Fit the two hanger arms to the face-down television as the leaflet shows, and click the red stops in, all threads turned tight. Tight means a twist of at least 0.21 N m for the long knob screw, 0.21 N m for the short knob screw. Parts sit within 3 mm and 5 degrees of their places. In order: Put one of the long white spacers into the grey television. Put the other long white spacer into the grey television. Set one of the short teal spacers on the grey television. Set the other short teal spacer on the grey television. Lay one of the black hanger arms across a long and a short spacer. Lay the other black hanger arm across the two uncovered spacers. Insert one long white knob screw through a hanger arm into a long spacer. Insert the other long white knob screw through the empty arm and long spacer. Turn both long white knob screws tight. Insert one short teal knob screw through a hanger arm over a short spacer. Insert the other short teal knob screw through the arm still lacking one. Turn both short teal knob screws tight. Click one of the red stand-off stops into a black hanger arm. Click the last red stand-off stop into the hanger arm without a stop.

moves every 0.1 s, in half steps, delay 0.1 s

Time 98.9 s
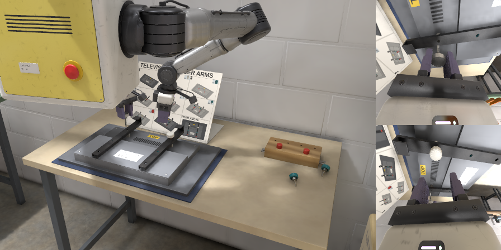C527 R476645546488599501497501400048e547554525 L434652567500600500430500428027e357581567

R514502501501434486500e492504505 L500500500502500500500
R508504499500432494500e498502502
R502502500502432498500e504506496
R502500500502434500500
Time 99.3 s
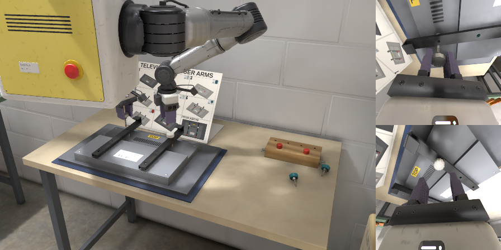C527 R480646546500600500551500414048e545554527 L434652567500600501430500428027e357581567

R502500500500434500500
R502500502500432500500e500500500
R502500500500432500500e504510494
R502502498500432500500
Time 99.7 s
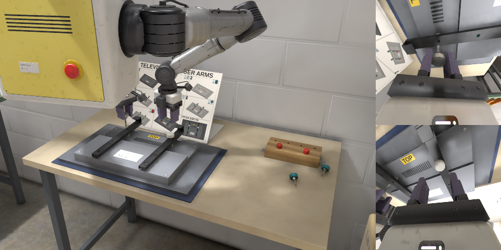C527 R480646546500600500587500450048e545554526 L434652567500600501430500428027e357581567

R502502500500432500500e502502498
R502504500500432500500e506508494
R504508498500434500500
R502518500502434500500e502516496
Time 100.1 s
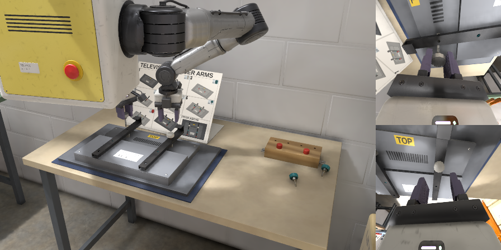C527 R480647546500600500600500499048e545554526 L434652567500600501430500428027e357581567

R502530502502438500500e498530496
R502542498500456500500
R500542500500476500500
R500528500500490500500
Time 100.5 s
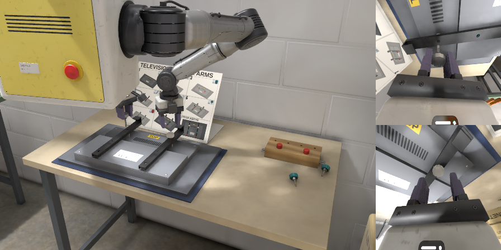C527 R481654546499600500593500538048e544560526 L434652567500600501430500428027e357581567

hold
hold
hold
hold
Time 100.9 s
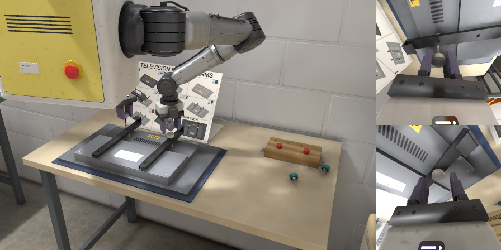C527 R481656546499600500592500540048e544561526 L434652567500600501430500428027e357581567

L502504498
L504506496
L504508494
L504510496
L502512498
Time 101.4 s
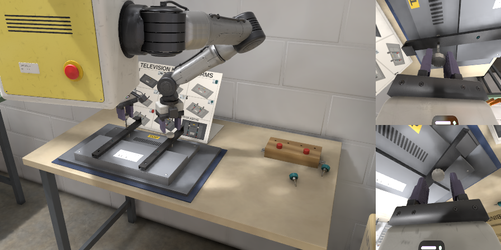C527 R481656546499600500592500540048e544561526 L435653566500600501430500428027e357582567

L500510498
L500510500e504498500
L500512500
L500512502
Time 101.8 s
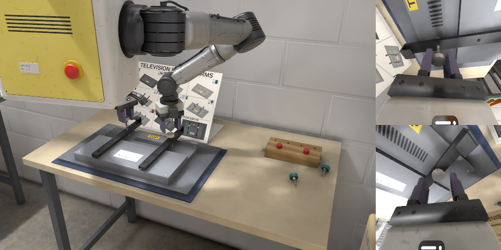C527 R481656546499600500592500540048e544561526 L435656566500600501430500428027e359582566

L498512500
L500510500
L500510500
L500510500
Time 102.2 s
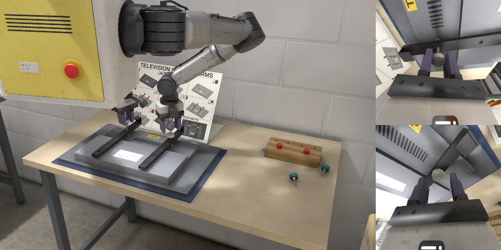C527 R481656546499600500592500540048e544561526 L435659566500600501430500428027e359584566

L500512500
L500512500
L500512500
L500510500
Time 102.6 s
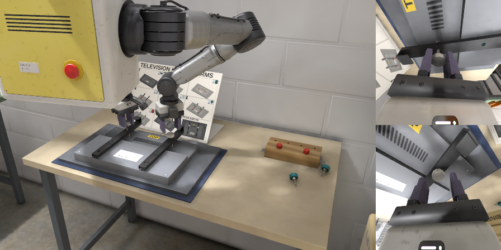C527 R481656546499600500592500540048e544561526 L435661566500600501430500428027e359585565

L500510500
L500512500
L500512500
L500508500
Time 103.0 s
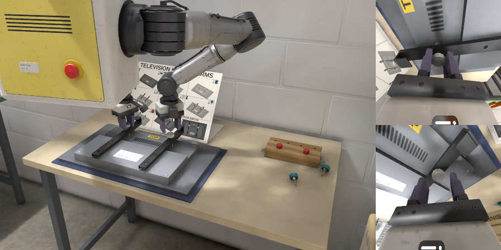C527 R481656546499600500592500540048e544561526 L435664566500600500430500428027e360587564

hold
hold
R500518500e501528492
R498536500e501548486
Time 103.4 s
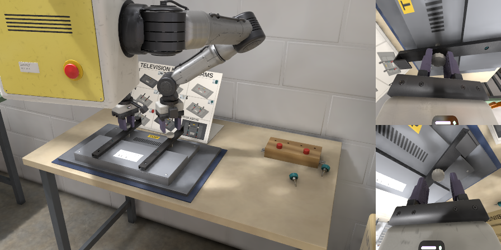C527 R481656546499600500592500540048e544561526 L435664566500600500430500428027e360587564

R498538498e497538492
R500530500e494522498
Re496514498
R500504500
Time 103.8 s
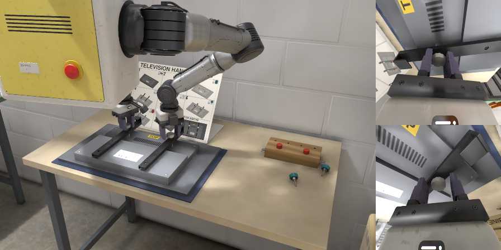C527 R481664546499600500592500540048e543569524 L435664566500600501430500428027e360587564

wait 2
R500500500500500500460
R500500500500500500460
R500500500500500500460
R500500498500500500460
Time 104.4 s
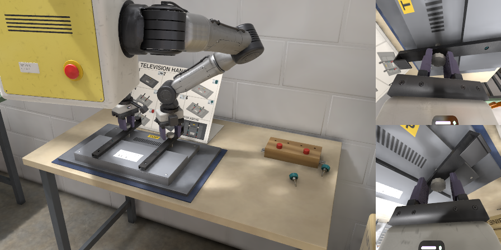C527 R481664546499600500592500540046e543569524 L435664566500600500430500428027e360587564

R500500498500500500463
hold
hold
hold
R500500500498504500500 L500504500500504500500
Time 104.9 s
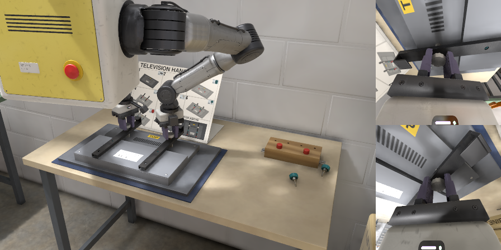C527 R481664546499600500592500540028e543569524 L435664566500600500430500428027e360587564

R500500500498520500500 L500504500500518500500
R500500500500540500500 L500504500500540500500e505486508
R500500500500572500500 L500504500500570500500
R500500500500600500500 L500504500500596500500
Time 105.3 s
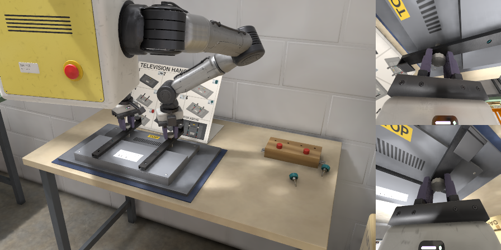C527 R481664546500600500600500509028e545572522 L435664566500600500412500452027e361584566

R500500500500612500500 L500504500500610500500e515470515
R500500500500614500500 L502504500500612500500
R500500500500614500500 L502504500500612500500e519470513
R500500500500614500500 L502504500500610500500
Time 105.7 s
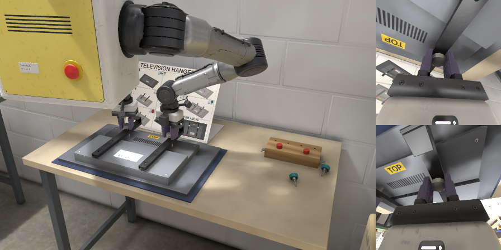C527 R481664546500600500572500430028e547580516 L435664566500600500405500532027e364578569

R500500500500614500500e504530478 L502504500500610500500
R498500500500614502500 L502502500500612500500e521472512
R498500500500614502500 L504502500500612500500
R498500502500614500500 L504502500500612500500e525472510
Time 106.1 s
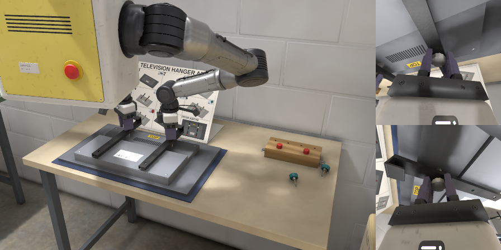C527 R481664546500600500493500400028e548587510 L435664566500600500460500592027e368572571

R500500502500614500500 L504502498500610500500
R500500502500614502500 L504502498500612500500
R500500502500614502500e496530476 L504502498500612500500e508496501
R500500502500614500500 L504502498500612500500
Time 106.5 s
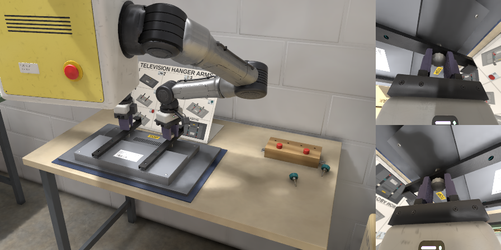C527 R481664545501600500420500441028e547594504 L435664567500600500541500591027e371568573

R500500502502614500500 L504502498500612500500e502504498
R500500502502612500500 L504502498500610500500
R500500504500614500500 L504502496500610500500e504500500
R502500504502614500500 L502502496500612500500e502502500
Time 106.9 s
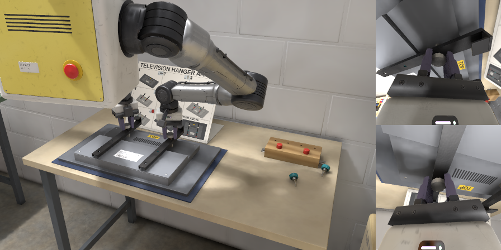C527 R481664545500600499403501523028e545602498 L435664567500600500595500531027e371567573

R502500502502614500500 L502502496500612500500
R502500502502612500500e486530473 L502502496500612500500e500502500
R502500502502602500500 L502502496500612500500e496508498
R502500502502586500500 L502502496500610500500e496508498
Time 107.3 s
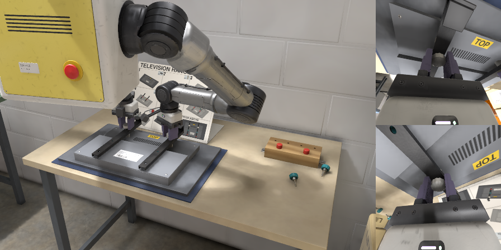C527 R480664545500600499451501587028e542609493 L435664567500600500586500450027e372567573

R502500502502550500500 L502502496500600500500
R502500502502516500500 L500502498500582500500
L500502498500550500500
hold
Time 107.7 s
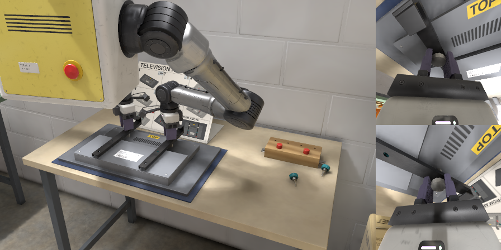C527 R480664546500600499472501596028e541611491 L435664567500600500546500411027e372566573

hold
hold
R500500500500500500500
hold
hold
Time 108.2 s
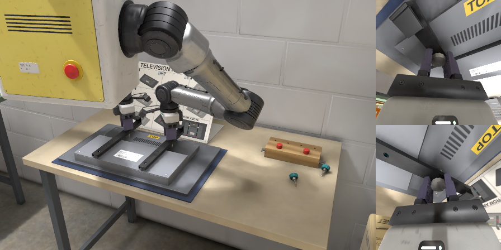C527 R480664546500600499472501596028e541611491 L435664567500600500543500410027e373566573

hold
R500500500500498500510 L500502498500500500510
R500500500500500500509 L500502498500500500509
R500500500500500500500
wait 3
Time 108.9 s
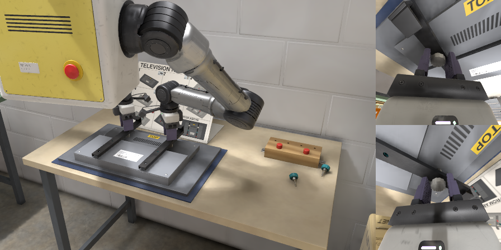C527 R480664546500600499472501596037e541611491 L435664566500600500543500410036e373566573

R500500500
hold
R500500500500492500500 L500498500500494500500
R502500502502476500500 L500498500500476500500
R502500502502452500500 L500500500500452500500
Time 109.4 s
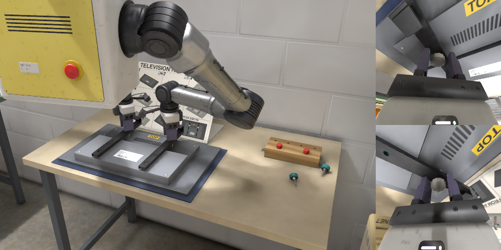C527 R481664546500600500464500593037e541610491 L435664566500600500550500413036e372567573

R502500500500420500500 L500500500500420500500
R500500500500398500500 L500500500500398500500
R500500500500390500500e516464531 L500502500500392500500e483524493
R500500500500388500500 L500502500500390500500
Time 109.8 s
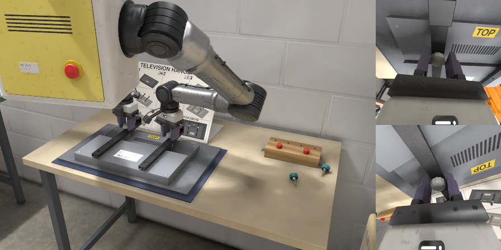C527 R481664546500600500412500548037e544604496 L435664566500600500594500466036e368572571

R502500500500388500500 L502500500500390500500
R500500500500390500500 L500500500500390500500
R498500500500390500500e508464531 L500500500500388500500e483524489
R500500500500388498500 L500500500500388500500
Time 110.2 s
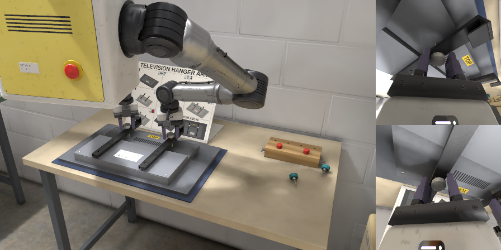C527 R481664546500600500403500476037e546599501 L436664566500600500592500538036e365576569

R500498502500388498500 L500500502500390500500
R498500500500390500500 L500502498500390500500
R498500500500390500500 L500500498500390500500e487526487
R500500500500390500500 L500500500500390500500
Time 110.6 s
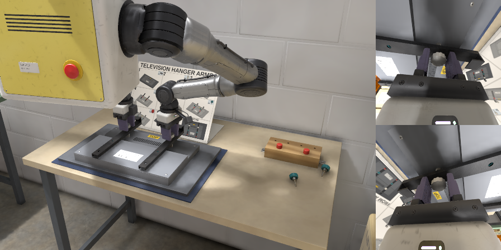C527 R481664546500600501463501407037e548590508 L436664566500600500523500597036e361584566

R500498500500388500500e500464530 L500500502500390500500
R500500500500388500500 L500500500500390500500
R500500500500388500500 L500500500500390500500
R500500500500390498500 L500500500500390500500e491528481
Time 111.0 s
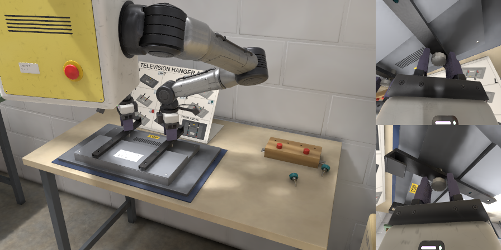C527 R481664546500600501536501407037e548584513 L435664566500600500452500588036e359589563

R500500500500390498500 L500500500500388500500
R500500500500390500500 L500500500500388500500
R500500500500390500500 L500502498500390500500e496530478
R500500500500388500500 L500502498500390500500
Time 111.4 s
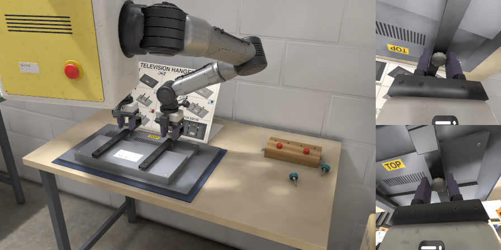C527 R481664546500600501597500474037e546576519 L435664566500600500401500512036e357598557

R500498502500388500500 L500500500500390500500
R500498500500394500500e484462529 L500500500500394500500
R500500498500404500500 L500500500500404500500
R500500500500426500500 L500500500500426500500e501520484
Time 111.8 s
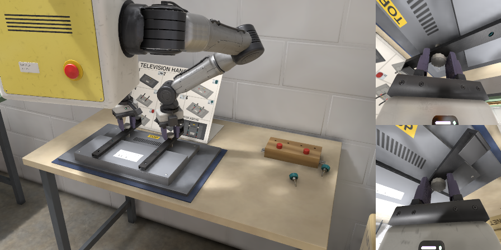C527 R481664546499600501590500544037e543570524 L435664566500600500417500444036e356604552

R500500500500462500500 L500500500500464500500
hold
hold
R500500500500502500464 L500500500500500500464
hold
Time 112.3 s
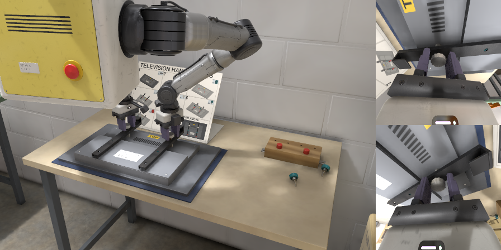C527 R481664546499600500576500565037e542566526 L435664566500600500433500426036e356606550

hold
hold
hold
hold
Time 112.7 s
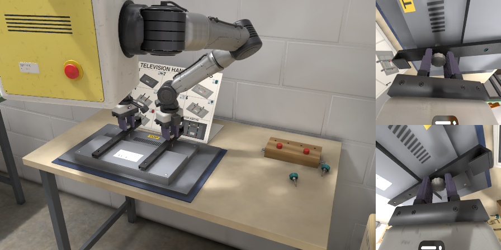C527 R481664546499600500576500565028e542567526 L435664566500600500433500426027e356606550

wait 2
L502500500500502500500
R500500500500514500500 L502500500500516500500
R500500500500534500500 L502500500500536500500
R500500500500564500500 L502500500502568500500
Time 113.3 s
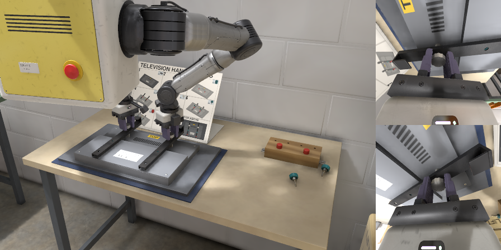C527 R481664546499600500581500559028e542568526 L435664566500600500427500432027e356605551

R500500500498592500500 L502500500502598500500e502468526
R500500500498606500500 L502500500500614500500
R500500500500608500500 L502500500500616500500
R500500500500608500500 L502500500500616500500e506462529
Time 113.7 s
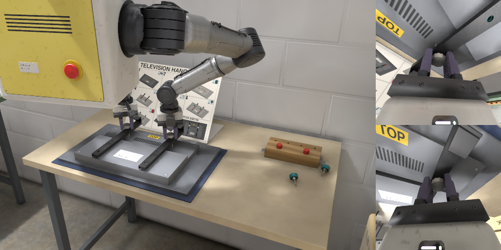C527 R481664546500600500600500504028e545573522 L435664566500600500401500487027e356600555

R500500500500610500500 L502500500500618500500
R500500500500610500500e506530478 L504500500500618500500
R500500500500608502500 L504500500500618500500
R500500500500608502500 L504500500500616500500
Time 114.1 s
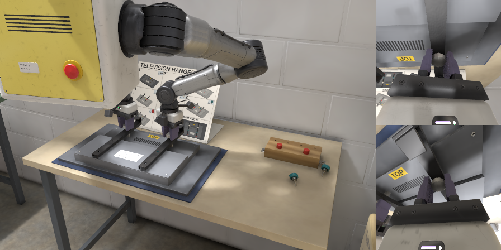C527 R481664546500600500562500422028e547582514 L435664566500600500435500576027e358591562

R500500502500610500500 L504500500500616500500e514464521
R500500502500608500500 L504500500500616500500
R500500502500608502500 L504500498500618500500
R500500502500608502500e500530478 L504500498500618500500e519466519
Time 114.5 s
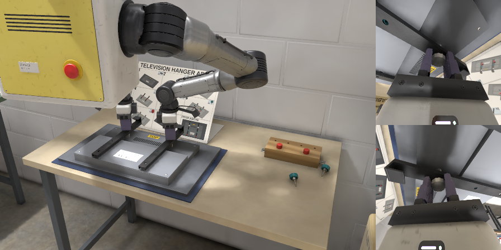C527 R481664546501600500485500401028e548589509 L435664566500600500517500599027e361584566

R500500502500610500500 L504500498500618500500
R500500502502610500500 L504500498500616500500
R500500502502608500500 L504500498500618500500
R500500502500608500500e494528477 L504500498498618500500e521468514
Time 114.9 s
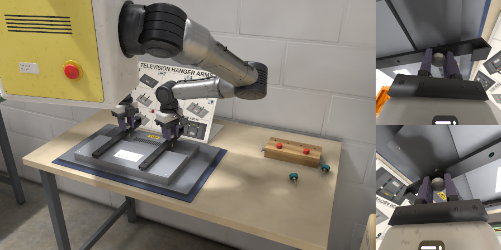C527 R481664545501600500423500437028e547594505 L435664567500600500581500559027e364578569

R500500502502608500500 L502500498498616500500
R500500502502608500500 L502500498500616500500
R500500502500608500500e490530475 L502500498500616500500e523470510
R502500502500610500500 L502500498500606500500
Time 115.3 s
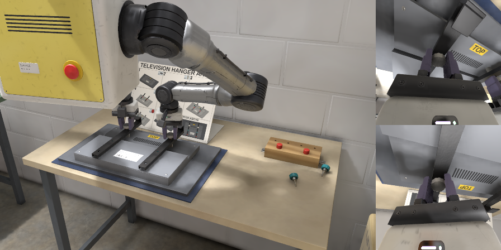C527 R481664545500600499403500524028e545603498 L435664567500600500593500464027e369570572

R502500502502610500500 L502500498500592500500
R502500502502608500500e484532473 L500500498500558500500
R502500502500608500500 L500500498500522500500
R502500502500600500500
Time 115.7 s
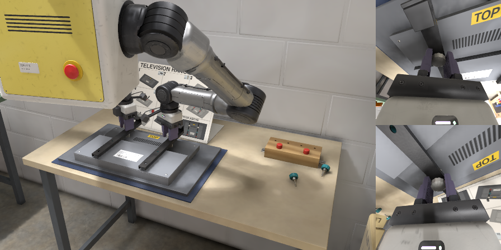C527 R481664546500600499443500582028e542608493 L435664567500600500561500421027e371568572

R502500502502586500500e484524479
R502500502502556500500
R502500502500522500500
hold
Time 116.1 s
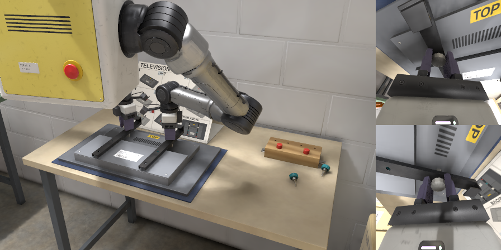C527 R480664546499600499503501600028e539614488 L435664567500600500559500420027e372567572

hold
R500500500500500500500 L500500500500500500500
hold
hold
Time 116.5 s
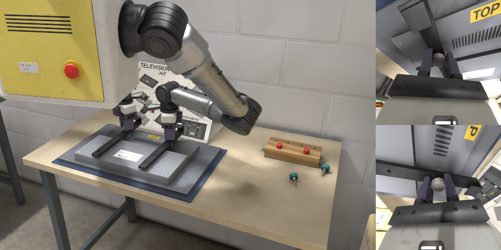C527 R480664546499600499504501600028e539614488 L435664567500600500559500419027e372567572

hold
R500500500500498500510 L500500500500500500510
R500500500500498500509 L500500500500500500509
R500500500500500500500
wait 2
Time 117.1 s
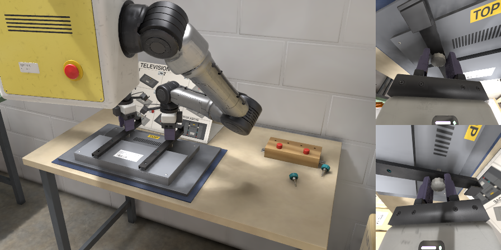C527 R480664546500600499504501600034e539614488 L435664567500600500559500419036e371567572

hold
R500500500
hold
R500500500500494500500 L502500500500494500500
R502500500500478500500 L500500500500478500500
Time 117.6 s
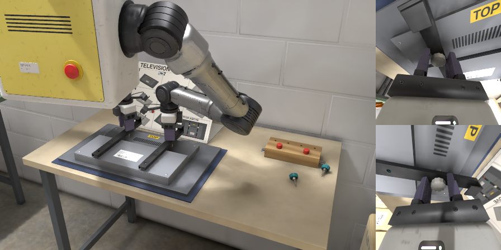C527 R480664546500600499502501600037e539614488 L435664567500600500561500421036e371568572

R502500500500458500500 L500500498500458500500
R500500500500428500500 L500500498500426500500
R500500502502402500500 L500500500500400500500
R500500500500394500500e522464532 L500500500500392500500e483524493
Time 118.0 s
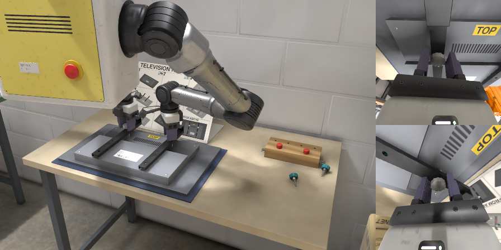C527 R481664546500600500452500588037e542609492 L435664566500600500592500462036e368572571

R500500500500392500500 L500500500500390500500
R502500500500392500500 L500500500500390500500
R500500500500392500500 L500500500500390500500
R500500500500392500500e510464529 L500500498500390500500e487524489
